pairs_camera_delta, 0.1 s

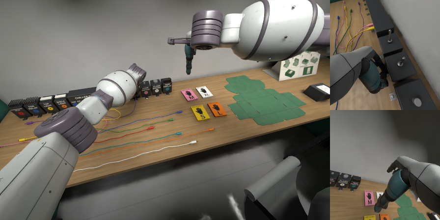R 116 -244 619, 4 39 92, 12 -92 38, 85, tips 21 -14 152, 22 129 153, 9 54 93. L -213 -97 940, 24 30 92, 89 -44 -9, 0, tips 22 -45 132, 27 -70 136, 9 -56 79. Base. Head -27 47. Camera 656, 0 -68 -73

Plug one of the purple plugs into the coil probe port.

R: position x=-1 y=-1 z=+3 rotation rx=-0.1 ry=+0.0 rz=+0.0 grip=-14 thumb thumb_x=+0 thumb_y=+9 thumb_z=+1 index index_x=+0 index_y=-15 index_z=+2 middle middle_x=+0 middle_y=+0 middle_z=+0 | L: position x=-1 y=+1 z=+1 rotation rx=-0.1 ry=+0.2 rz=+0.2 thumb thumb_x=+0 thumb_y=+1 thumb_z=+0 index index_x=+0 index_y=+0 index_z=+0 middle middle_x=+0 middle_y=+1 middle_z=-1 | base forward=+0 left=+0 turn_left=+0.0
